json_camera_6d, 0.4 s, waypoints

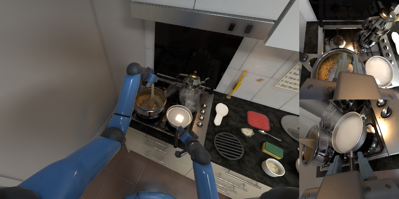R 197 185 773, -8 -26 96, 76 61 22, 42. L 31 -127 819, 46 4 89, 77 49 -41, 14. Base. Head 0 50. Camera 911, 0 -64 -77
{"right": {"position": [0.197, 0.185, 0.773], "rotation": [0.646, -0.749, -0.149, 0.760, 0.611, 0.223], "gripper": 0.042}, "left": {"position": [0.031, -0.127, 0.819], "rotation": [0.449, -0.872, -0.193, 0.768, 0.487, -0.415], "gripper": 0.014}, "base": [0.000, 0.000, 0.000], "head": [0.001, 0.872]}

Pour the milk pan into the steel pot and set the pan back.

{"right": {"position": [0.197, 0.185, 0.773], "rotation": [0.646, -0.749, -0.149, 0.760, 0.611, 0.223], "gripper": 0.042}, "left": {"position": [0.019, -0.145, 0.833], "rotation": [0.449, -0.872, -0.194, 0.769, 0.488, -0.414], "gripper": 0.000}, "base": [0.000, 0.000, 0.000], "head": [0.004, 0.871]}
